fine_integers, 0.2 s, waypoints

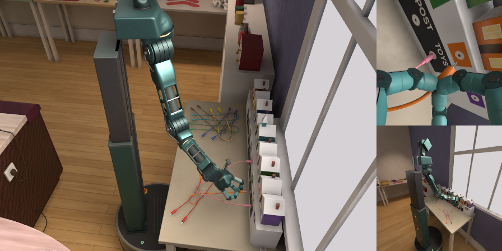R 422 -316 143, 70 -14 -70, 26 -87 43, 1, tips 0 -10 136, 5 3 133, -9 5 137. Base. Camera 105 -1119 1309, 7 74 -67, 100 -8 2
42165,-31641,14300,25699,5853,10100,113,0,-1047,13637,461,266,13311,-936,540,13663,0,0,0

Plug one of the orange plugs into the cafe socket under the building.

43616,-32376,12841,26666,4447,9800,0,0,-64,12927,-400,-211,12632,359,-257,12553,46,0,9
